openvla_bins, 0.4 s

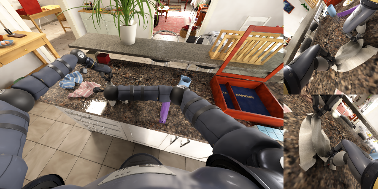R -126 24 652, 1 59 80, 22 -79 58, 0, tips 13 38 125, 24 47 125, 5 49 125, -10 43 56, -22 42 51. L -233 -99 669, 2 61 79, -95 26 -19, 0, tips 16 -44 123, 27 -49 125, 6 -42 121, -10 -43 56, -22 -41 51. Base. Head -6 52. Camera 547, 0 -62 -78

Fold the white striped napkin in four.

128 121 119 128 128 128 0 128 128 128 128 128 128 128 128 128 128 128 128 128 128 128 128 128 128 128 128 128 0 128 128 128 128 128 128 128 128 128 128 128 128 128 128 128 128 128 128 128 128
